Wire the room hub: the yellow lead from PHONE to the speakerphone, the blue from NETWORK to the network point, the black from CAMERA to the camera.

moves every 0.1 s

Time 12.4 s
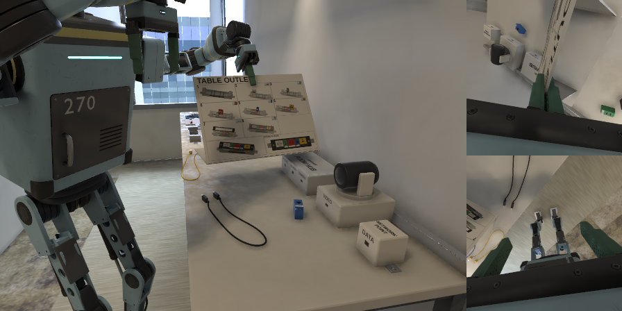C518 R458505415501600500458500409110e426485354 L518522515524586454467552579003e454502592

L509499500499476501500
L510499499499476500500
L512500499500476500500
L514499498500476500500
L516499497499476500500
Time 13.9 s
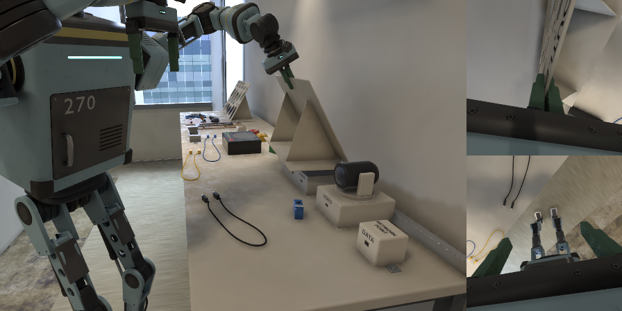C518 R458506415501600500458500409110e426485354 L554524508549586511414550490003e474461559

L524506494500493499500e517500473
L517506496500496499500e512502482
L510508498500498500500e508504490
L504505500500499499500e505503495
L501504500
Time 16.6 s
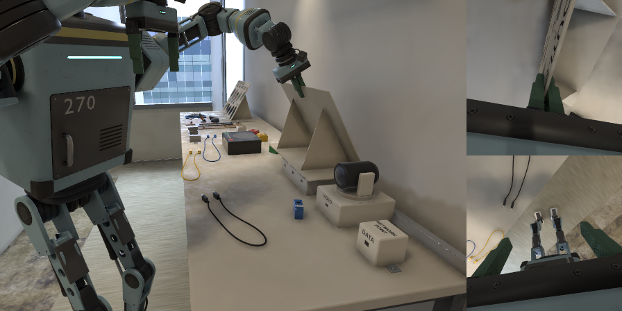C518 R458505415501600500458500409110e426485354 L561530507549586515415551484011e481463550

hold
L500501500
hold
hold
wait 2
L498496499
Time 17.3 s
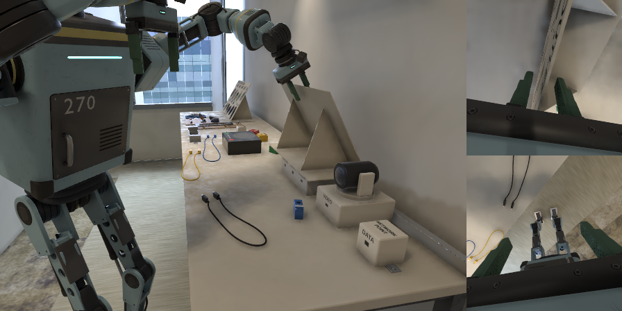C518 R458505415501600500458500409110e426485354 L561531507549586515415551484036e481463550

L495491499
L492485498
R500499500 L489481497
R500497500 L486474495
R500493500e496489499 L485469495
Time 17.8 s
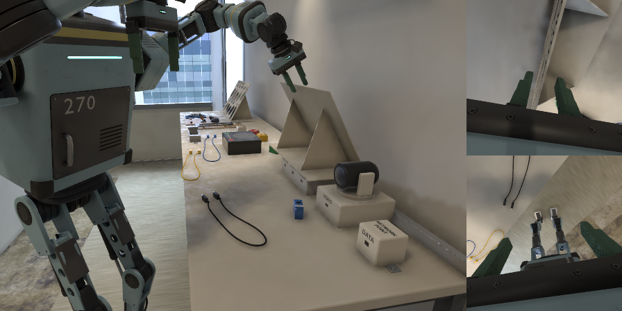C518 R459505415501600500458500409110e426484354 L556522506549586515415551484036e477459552

R501487500501499499500e492480498 L486467497500501500500
R503483499502498498500e491480497 L487470500500502501500
R506488498505497497500e492491494 L485483504500505502500
R509497498508495495500 L480499508499508503500
R514510497511493492500 L473515512498511504500
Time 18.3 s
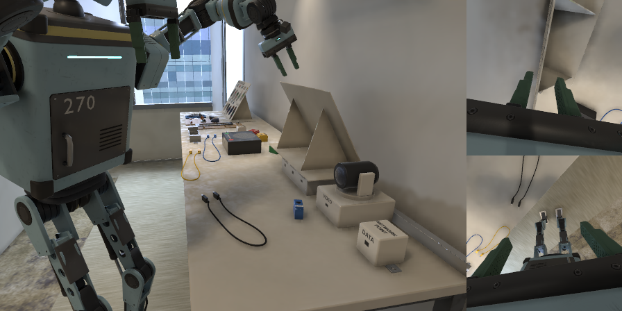C518 R461499414506600507463509407110e422479351 L548510506548587510413549490036e471456559

R516523497514491490500 L467528515498514504500
R517528496516490489500 L463534516498515505500
R517528496516489489500 L462535515498516505500
R517527496515490489500 L463535515498516505500
R516526496514491490500 L465534515498515505500
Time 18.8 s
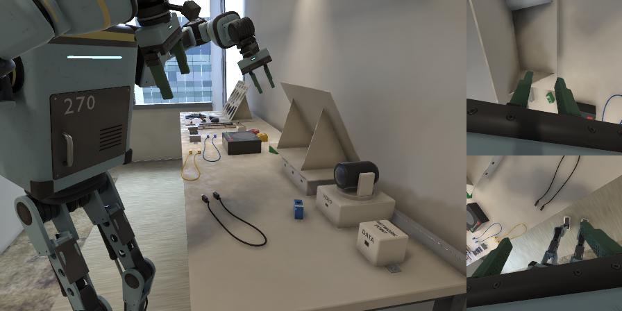C518 R470513412521591536485540409110e415499340 L528528515541591494410542514036e462475581

R515525496513491490500 L466531514498513505500
R515524496513491490500 L467530513498513505500
R514524496514491491500 L467531513499514505500e481582514
R515525496515491490500 L465534515499515505500e473583507
R514525496514491490500 L466533516499514505500e467569503
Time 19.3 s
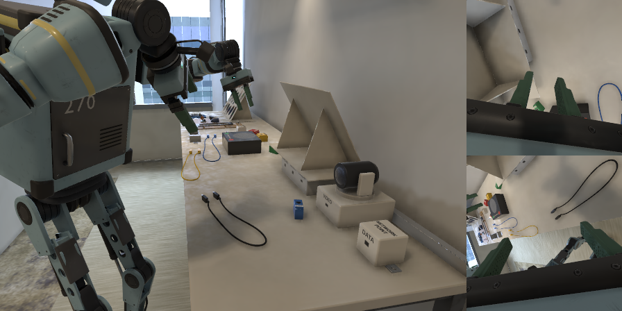C518 R478527410527573562510562422110e406519336 L510545522530593480414535537036e450516592

R512522496512492492500 L470529515499512505500e468551500
R510515497509494493500 L477521511499509503500
R507511498507496495500 L483516508500506503500
R504507499504497497500 L490509505500503502500
hold
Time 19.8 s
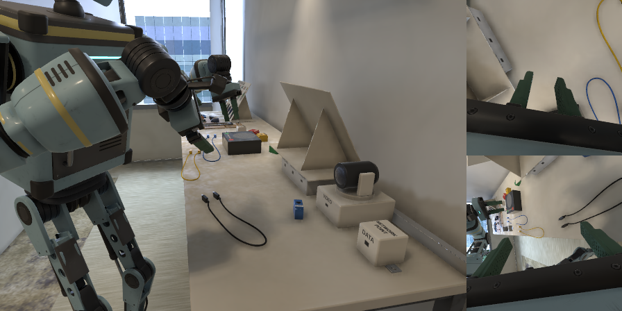C518 R483535408527559576526571435110e402530337 L498556527521594475419532549036e437534592

L500501501
hold
hold
B500501501
B499504505
B497508512
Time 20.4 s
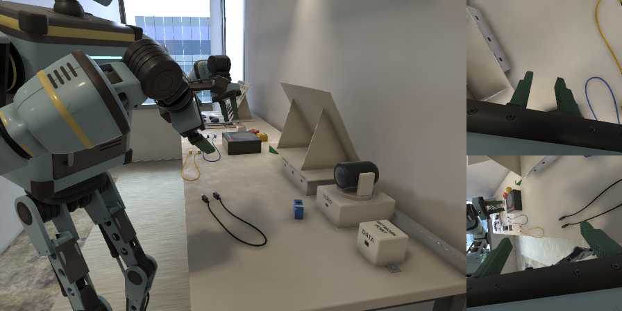C518 R484535409527559576526571435110e403530338 L498556528521594475418531549036e436534593

L500500502500501500500 B495513518
B494518523
L500501501500500500500 B493522528
B491525533
L500500500 B489528538
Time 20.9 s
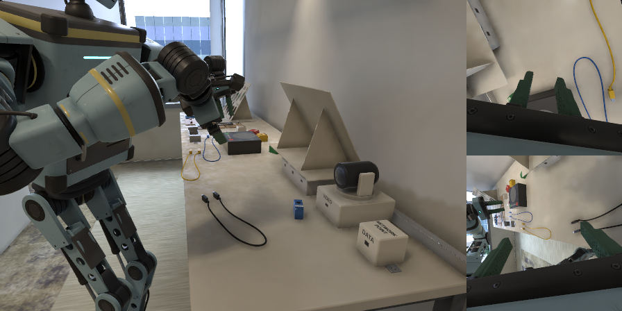C518 R489535430519559578532571438110e416530351 L492556550523595477414531541036e425534608

B488531542
B488533545
B487534547
B487535548
B487537549
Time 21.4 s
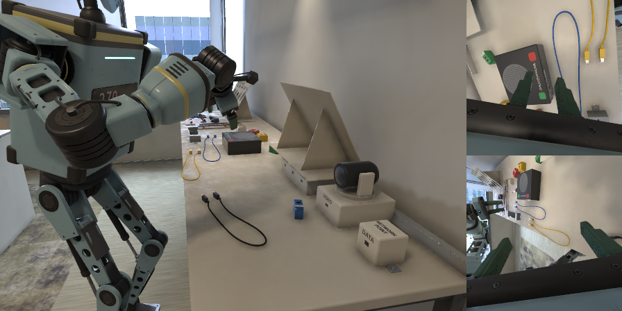C518 R494535468506559580543571444110e435530378 L476556587527595481409531526036e400534633

B486537550
B486536550
B487535548
B487534546
B488532543
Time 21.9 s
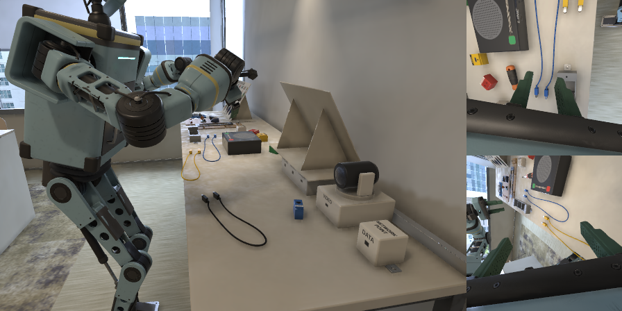C518 R491535510491559580552571453110e451530411 L452556623530594487405531508036e369534654

B489530540
B490527536
B492523531
B494519526
B495515521
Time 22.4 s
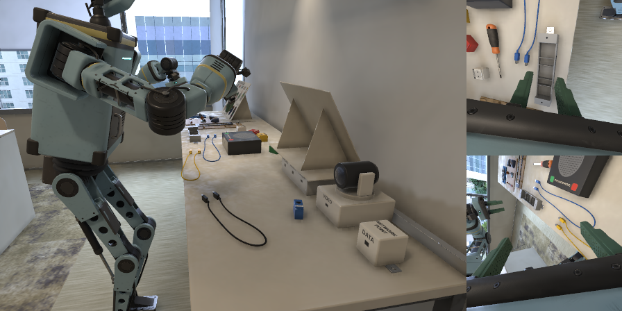C518 R485535539481559578558571460110e458530435 L431556646531594490405531496036e345534666

B496511515
B497507509
R500500499
hold
hold
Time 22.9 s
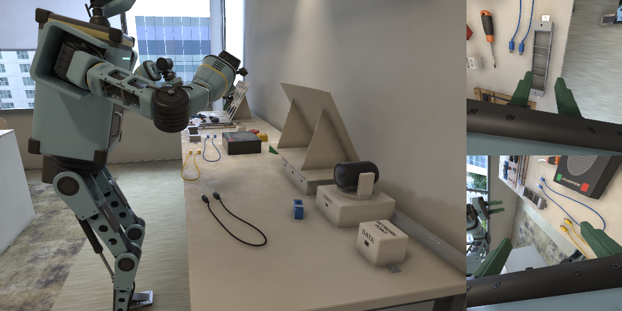C518 R483535545478559578559571462110e459530441 L426556651532594492405531493036e339534668

hold
hold
hold
hold
L501500499
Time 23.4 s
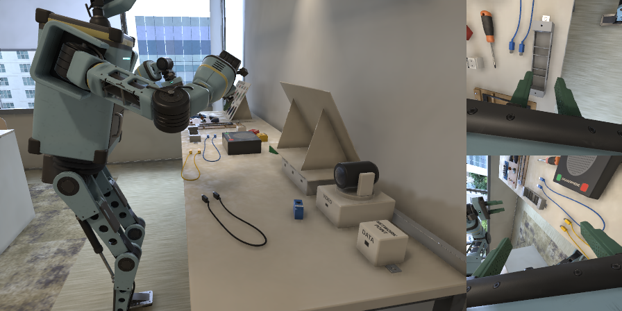C518 R483535545478559578559571462110e459530440 L426556651531595492405531493036e339534668

R501501500 L503504496
R502502500499500501460 L507508491500500499494
R504503500498500502460 L514515483501500498500
R506504500497500502460 L519520477501500498500
R506505500497500502460 L517518478
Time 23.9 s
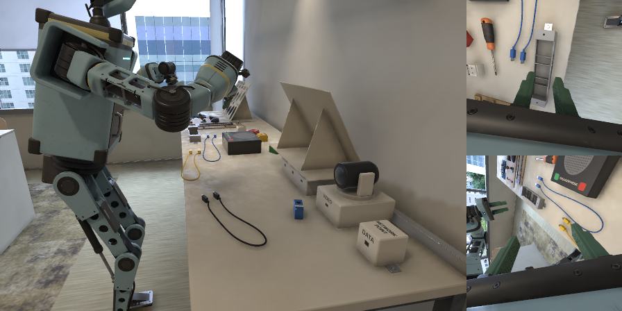C518 R485536545477561576557572460076e460530442 L432562644533594493406533494030e343530671

R504504500498500502460 L513513481e514478511
R503503500499500501470 L511512482500500499500e515472512
R503503500499500501500 L510512483e518478509
R504504500 L510512484500499500500e520499503
R504502501499500501500 L510510483500499501500e520522497
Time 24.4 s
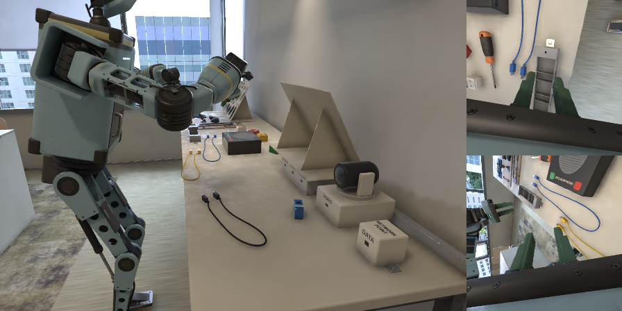C518 R487538545475562574555572458032e460530444 L438569634534594494406533493030e352521675

R503504501 L509510481499500502500e521538491
R504503501 L510510480499500502500e522538488
R504502500 L510510479499500503500e524532488
R505504501 L512513472499500505500e533532485
R506508501 L515517463499500506500e542537478
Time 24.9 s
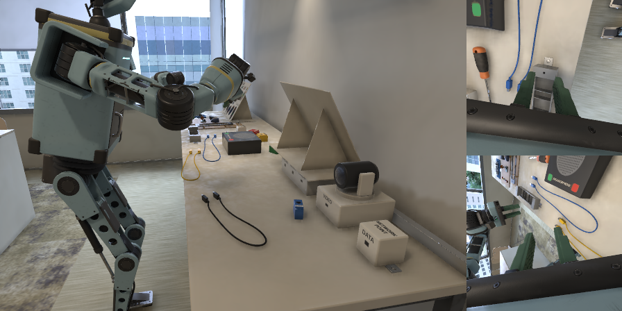C518 R489540546475562574555572458032e461530445 L443575622528596492404527492030e366540669

R508506502 L518517457499500507500
R508506502 L519519454498500508500
R508508502 L518520453498500508500
R508508502 L518519453499500508500
R507507502 L517517457499500507500
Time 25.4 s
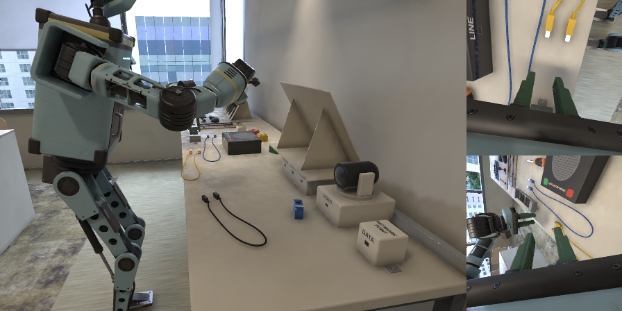C518 R493544547474562574555572458032e461531448 L453586597513599490401513492030e391558650

R506506502 L515515463498500506500
R505504501 L511511473499500505500
R503503501 L507507483499500503500
L503503492
R500500500
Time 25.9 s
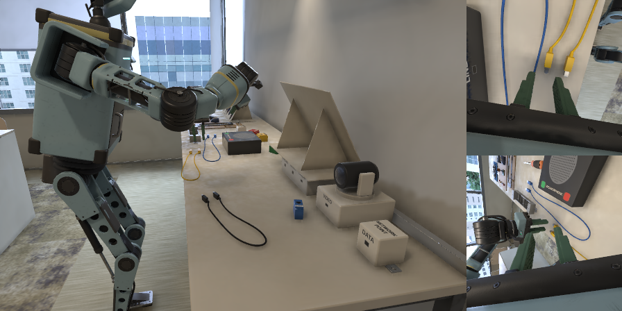C518 R495546547475562574555572458032e461531450 L458591584506599488400505492030e400562638

L500500499
hold
L500501500
L500504500
L500509499500499500500
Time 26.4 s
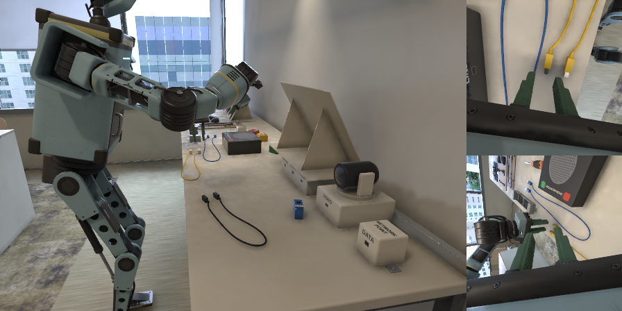C518 R495546547475562574555572458032e461531449 L458592584506599488400505492030e400562638

L499516497499498500500
L499521496499497500500e493505499
L500521496499498500500
L501518498
L501514498
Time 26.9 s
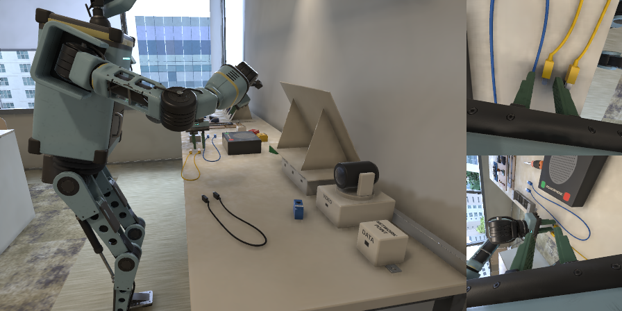C518 R495546547475562574555572458032e462531449 L458601582506599487401505489030e397565637

L501510498500499500500
L500505499
hold
hold
L500501500500500500470
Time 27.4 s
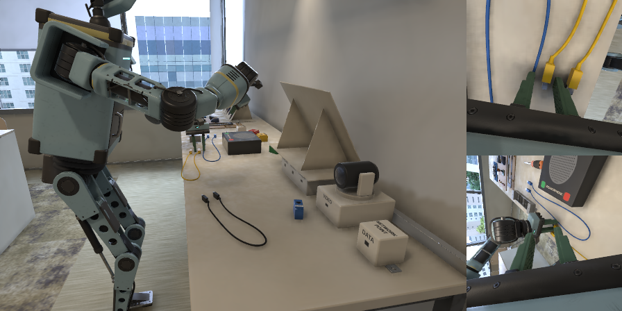C518 R495546547475562574555572458032e461531449 L458604582507599487401505488030e396566637

hold
hold
hold
hold
hold
L498498501
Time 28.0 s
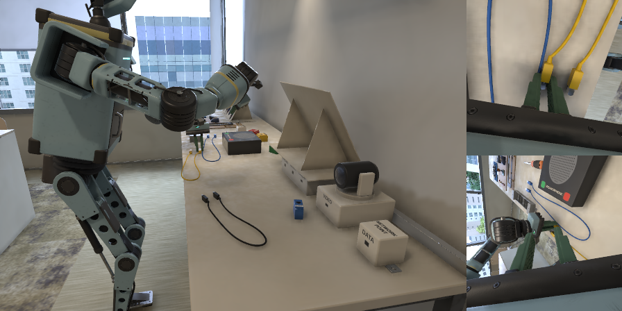C518 R495546547475562574555572458032e461531449 L459604582507599487401505488012e396566637

L498493502
L499485503
L499477503500501500500
R500501501 L499471504499502500500
R500502501 L502468505499503498500
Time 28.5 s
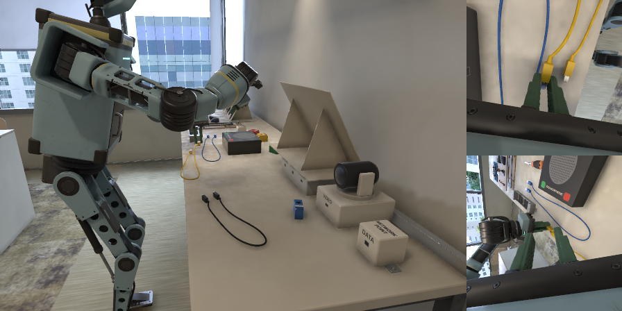C518 R495546548475562574555572458032e462531449 L458592583507599486401506490012e398564638

R499503503 L509468504499507494500
R498505505 L517470503498512490500e510486510
R496507508 L525471503497516486500
R495509510 L531471502496520483500
R495509510 L532476499495521481500
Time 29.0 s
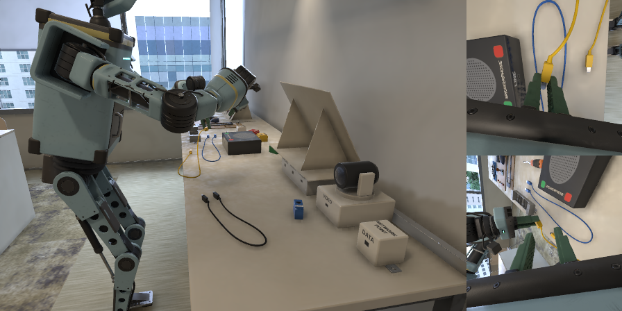C518 R494549551474562574555572458032e461533451 L470576585525594476406529517012e403557643

R496509509 L531482497495521481500
R497509509 L530488494495522481500
R496509510500500501500 L530493492495522480500
R495510511 L526497492496520481500
R495511513 L522498493496517484500
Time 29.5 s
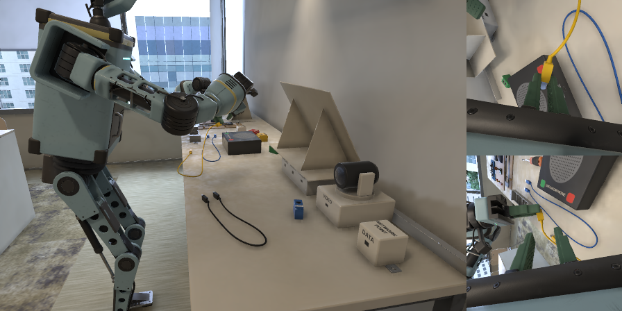C518 R491555557474562574554573458032e461536455 L486571581542579455434561545012e402555645

R495513516 L516498495497513488500
R493516518 L511499496498509492500
R493516518 L506500498499505496500
R494514517
R496510512
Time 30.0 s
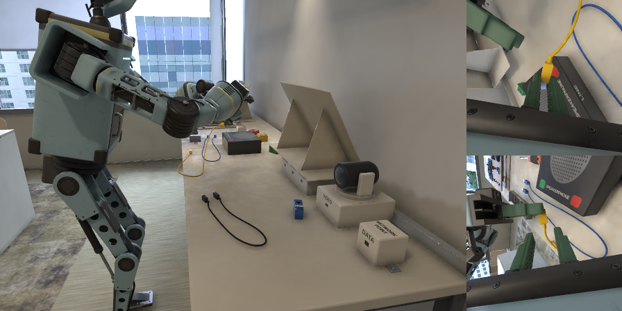C518 R488562566474562574554573458032e460539461 L490571580544573447447568550012e402556645

R497507508
hold
R499501501
hold
hold
R500502504501501501500
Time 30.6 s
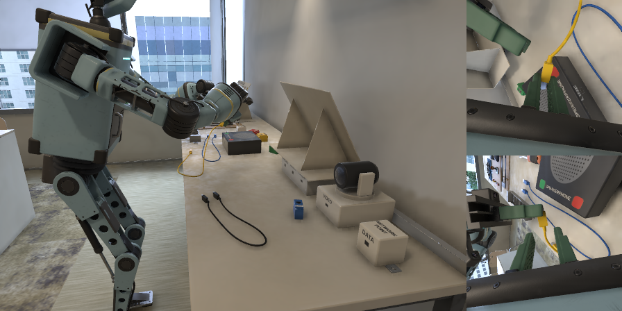C518 R488564568474562574554573458032e460540463 L490571580544573447446568550012e402556645

R501504508
R500507512501502502500
R499510515502502502500
R496511515
R496510513
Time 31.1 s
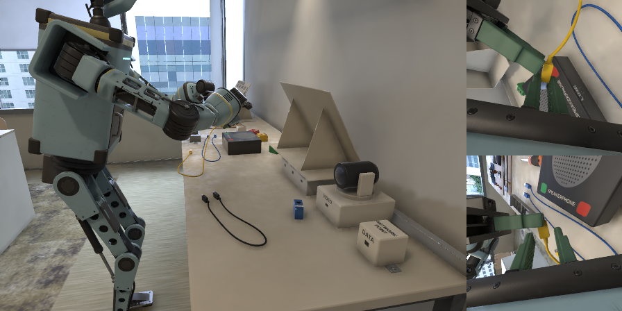C518 R487568575474559576551575459032e459543468 L490571580544573447446568550012e402556645

R497508510
R498506507
hold
R499500501
R500500500500500500468
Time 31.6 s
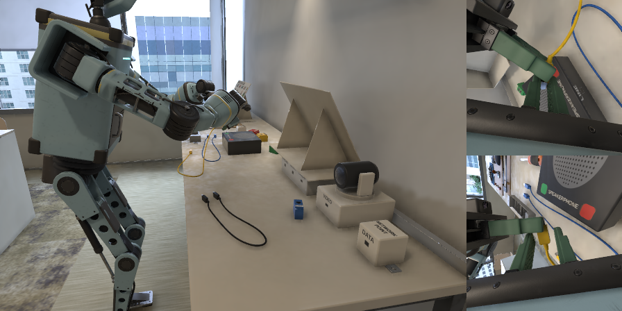C518 R486570577474559576551575459032e459544471 L490571580544573447446568550012e402556645

hold
hold
hold
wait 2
L500500500500500500518
hold
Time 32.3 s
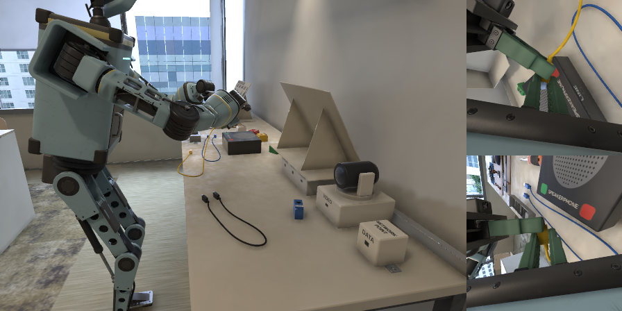C518 R486570577474559576551575459015e459544471 L490571580544573447446568550014e402556645

R500500500
hold
L499498501
L497496503
L494491507
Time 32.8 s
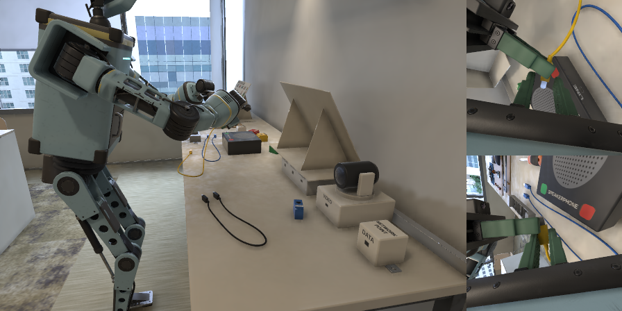C518 R486570577474559576551575459015e459544471 L489570580544573447446568550030e402556645

R501499499 L491486511
R502497496 L488481514501501500500
R503494493 L485479515502504499500
R503493492 L484483512503509498500
R503494493 L486490507506516497500
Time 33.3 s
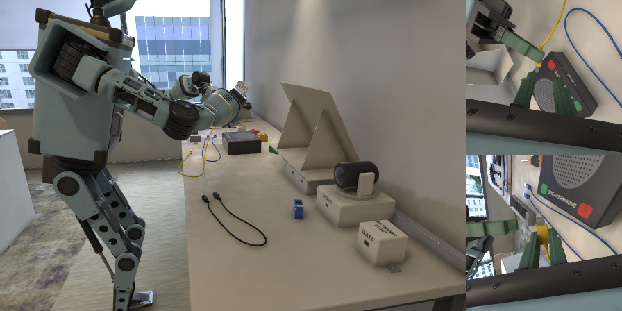C518 R487568575474559576551575459015e459543469 L482561587542574447451568555030e398551652

R502496495 L487497502509522496500
L488503499510526496500
L488507497511528495500
L488508497511528495500
L489507497512528495500
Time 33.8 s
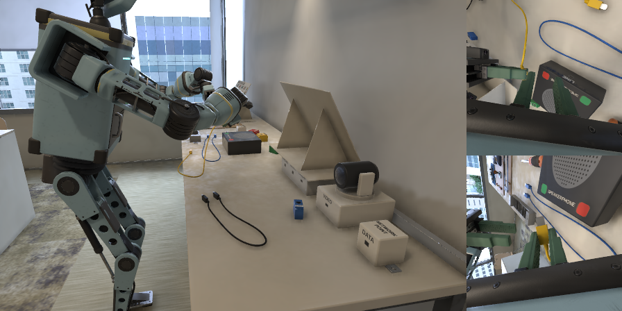C518 R488567574474559576551575459015e459542468 L476562587522581446490557582030e402546654

L489507497512529495500
L489507497511529495500
L488508498511529494500
L487509498512529494500
L484511497512528495500
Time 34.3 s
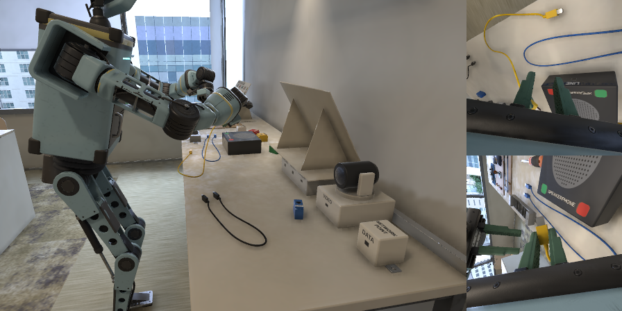C518 R488567574474559576551575459015e459542468 L469567586504590458543537583030e408542652

L482513496511528495500
L479515496511529495500
L478515496512529494500
L478516495512529494500
L478516495511528495500
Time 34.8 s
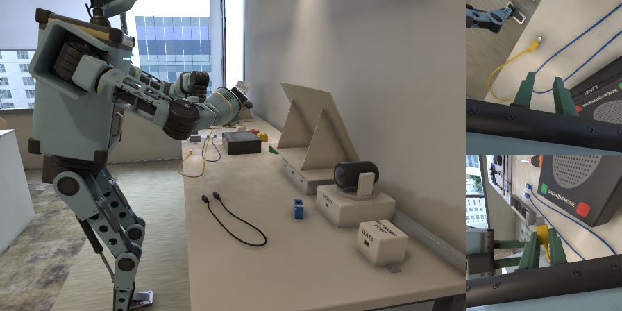C518 R488567574474559576551575459015e459542468 L458575583497598478584514553030e410542651

L479516495511528495500
L481518496510525495500
L485520497508520496500
L489522498506514498500
L494523498503508499500
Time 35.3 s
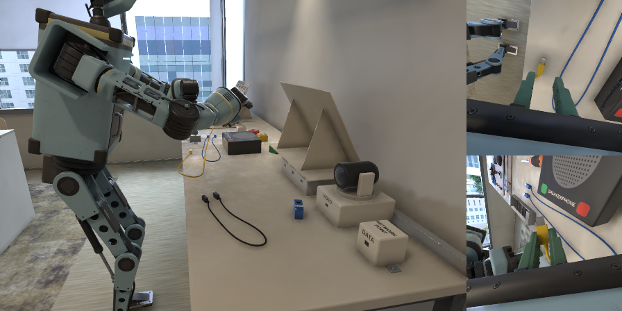C518 R488567574474559576551575459015e459542468 L449585581499600496599501515030e410544649

L498520499501503499500
L500514499
L500508500500500500500
L500504500
L500501500
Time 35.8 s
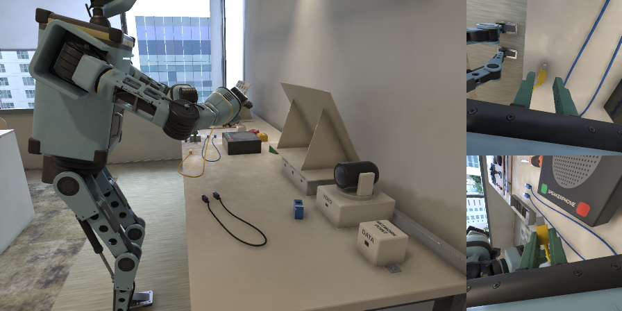C518 R488567574474559576551575459015e459542468 L448592581500600497599501512030e409546648

hold
hold
L500503500
L500508500
L499514501
L499518501
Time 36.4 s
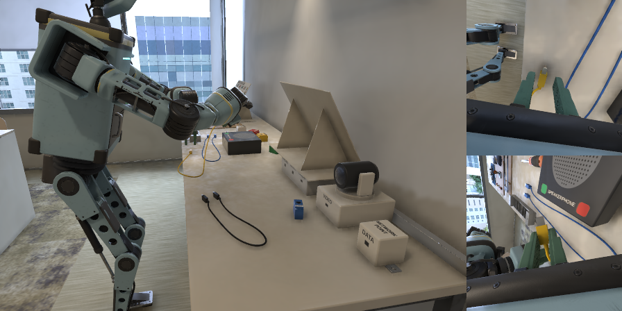C518 R488567574474559576551575459015e459542468 L448596581500600497599501512030e408547648

L499519501
L500519500
L500514500
L500508499500501500500
hold
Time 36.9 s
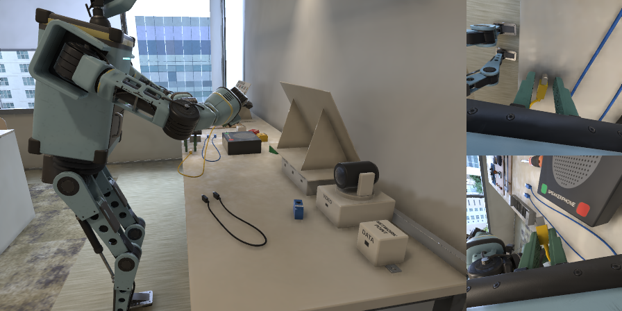C518 R488567574474559576551575459015e459542468 L448604581499600497599501511030e406550648

L500501500
L500500500500500500470
hold
L500500500
hold
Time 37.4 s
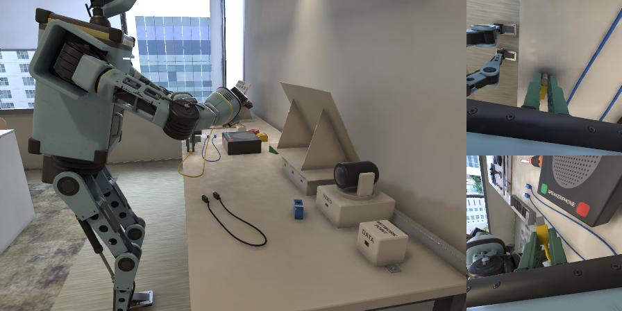C518 R488567574474559576551575459015e459542468 L448604581499600497599501511012e406550647

hold
hold
L500496500e502495502
L500490500
L500482501
R500499500 L499475501
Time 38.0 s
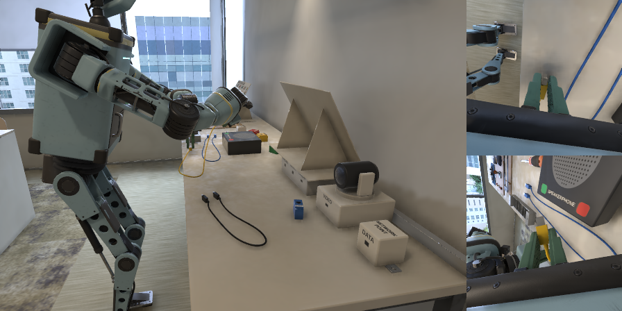C518 R488567574474559576551575459015e459542468 L448598581500600497599501511012e407548648

R500492500 L499468501
R500486499 L499463501
R500478499 L499458500
R500471500 L499454499e517471506
R501466500 L498452499e521455510
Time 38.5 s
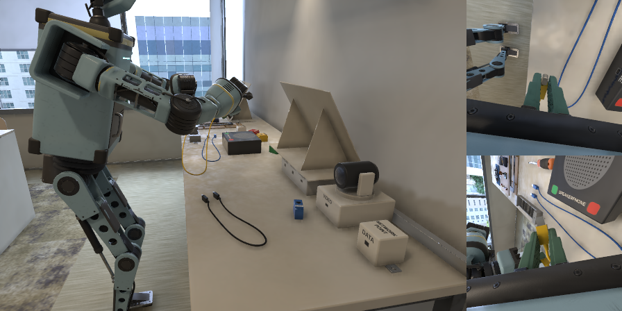C518 R488556574474559576551575459015e461538467 L447575581500600497599500511012e413539650

R501465500 L497451500e519450510
R500465500 L497451500e515452507
R500464500 L498451500e512454505
R500464500 L498451500e509454503
R500465500 L498451499e507458501
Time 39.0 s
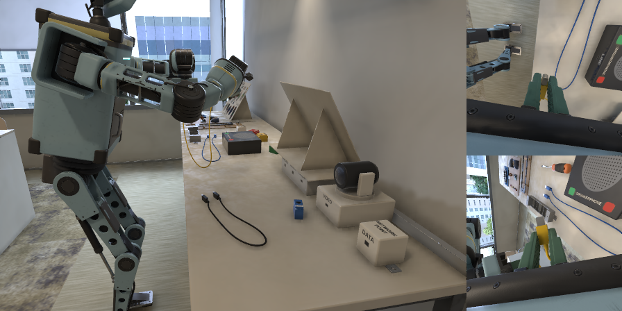C518 R488536574474559576551575459015e465529468 L446548581500600497599500511012e420513654

R500466500 L498453499e504457500
R500468500 L498455500e502460499
R501466500 L498454500e499459499
R502468498499501499500 L498454499499501499500e497463498
R506475492497503498500 L501458498497504496500
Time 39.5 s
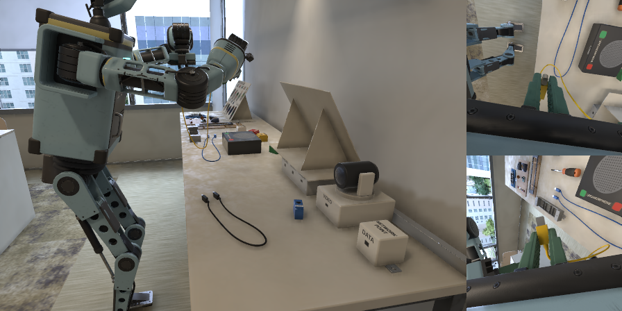C518 R488519573476561576552574457015e468519470 L445523581501600496599499510012e421490654

R512485484494505496500 L504465496494508493500
R520498475490509494500 L508475495491513490500
R526508466487512493500 L511481493488517486500
R529514461485513492500 L513485491486519483500
R531516458483513491500 L513486491485520482500
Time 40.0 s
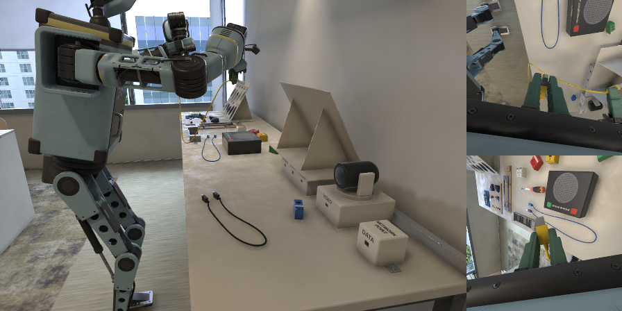C518 R501521556498578563549556433015e469511460 L450511577520594472595475484012e416490658

R532516457483514490500 L512487491484521483500
R531516457483514491500 L512487491484521483500
R530515459484513491500 L511487492485520483500
R529514460485513491500 L510487492486519483500
R529515458484513491500 L509486491485520483500
